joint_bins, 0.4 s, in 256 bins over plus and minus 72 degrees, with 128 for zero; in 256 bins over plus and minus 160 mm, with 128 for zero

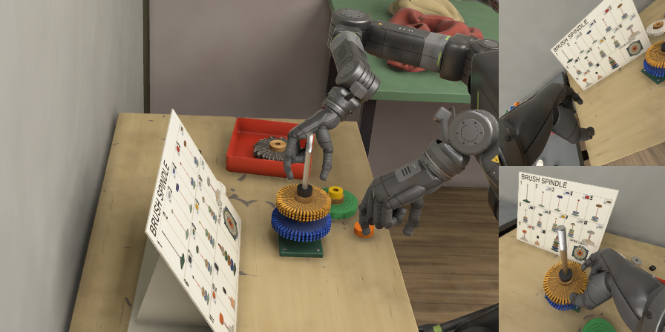R joints 101 32 -88 120 -128 67 -74, 483 33 141, 0 50 -87, 100 0 0, 34, tips 16 13 124, 15 81 125, 6 43 72, -10 41 62, -22 40 56. L joints 68 88 -23 127 87 -90 38, 394 365 242, 0 -1 -100, -100 0 0, 36, tips 15 -12 124, 15 -81 125, 6 -44 74, -10 -40 66, -22 -39 59. Torso joints 175. Base. Camera 724 1479 1027, -7 -85 -51, -100 5 6

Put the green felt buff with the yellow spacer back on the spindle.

121 149 126 152 118 128 132 93 128 128 128 128 128 128 128 128 128 128 128 130 128 127 130 128 128 128 128 128 128 128 94 128 128 128 128 128 128 128 128 128 128 128 128 128 128 128 128 128 128 128
